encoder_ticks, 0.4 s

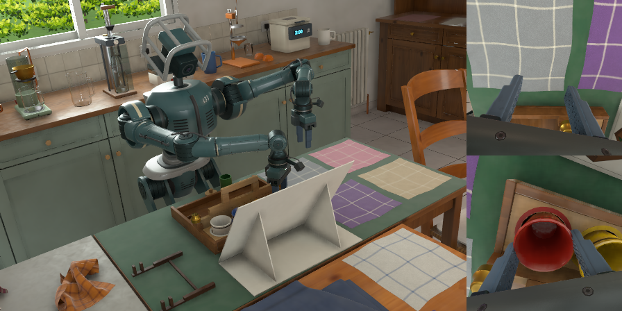R joints 86 -10 -86 47 -96 91 27, 533 83 75, 0 0 -100, 50 -87 0, 64. L joints 122 62 -113 109 -74 92 -59, 418 299 179, -1 0 -100, 97 -23 -1, 54. Torso joints 303. Base. Camera 1704 -822 901, -78 48 -41, 56 82 -9
3032,1939,1066,2588,961,3079,2354,64,3434,2752,767,3287,1203,3089,1376,54,303,0,0,2048

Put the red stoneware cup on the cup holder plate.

3033,1939,1066,2589,962,3080,2355,79,3434,2752,767,3287,1203,3089,1376,54,303,0,0,2048
